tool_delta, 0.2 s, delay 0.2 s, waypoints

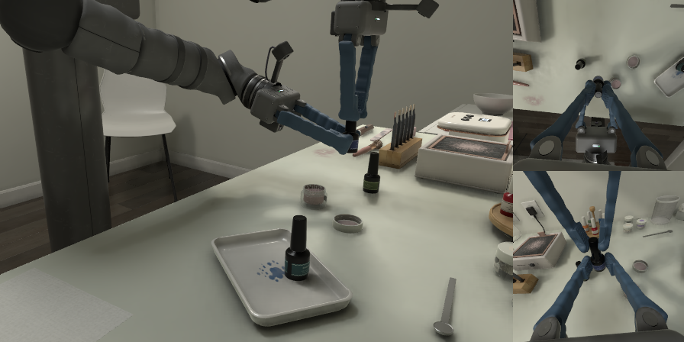R 152 164 682, 82 35 -45, -48 1 -88, 26. L 159 114 678, 0 100 -1, -59 -1 -81, 14. Camera 264, 1 31 95, 100 -2 0

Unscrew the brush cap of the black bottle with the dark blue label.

R500500500500501499474 L500501500501500390486
